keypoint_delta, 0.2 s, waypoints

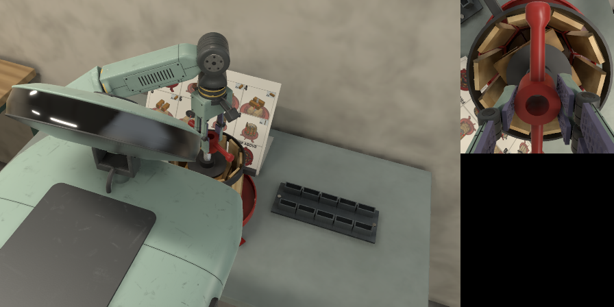R -5 770 793, 0 100 -1, -76 -1 -65, 40. Base. Camera 1068, 4 72 69, 100 -6 0

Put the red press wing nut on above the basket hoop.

R493500504471500476530500525
